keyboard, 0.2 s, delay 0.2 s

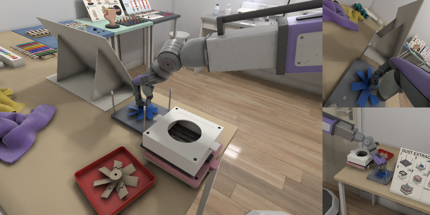R -48 396 577, 0 100 -2, -69 1 72, 17, tips 15 31 122, 23 64 123, 6 63 123, -8 28 65, -17 31 57. Base. Camera 1216, 3 58 81, 100 -5 0

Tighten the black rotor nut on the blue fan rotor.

> e23 x14
